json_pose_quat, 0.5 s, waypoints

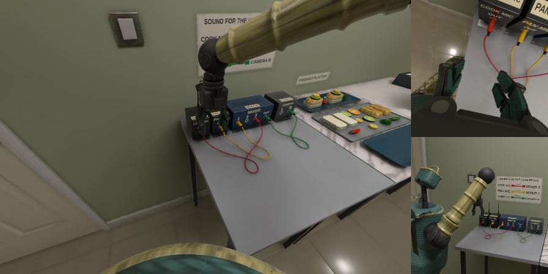R 566 159 169, -1 -1 -100, 64 -77 0, 70. Camera 130 29 504, 72 26 -65, 34 -94 0
{"arm": {"position": [0.566, 0.159, 0.169], "rotation": [0.004, 0.940, 0.342, -0.006], "gripper": 0.070}}

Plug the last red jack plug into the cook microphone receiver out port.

{"done": true}
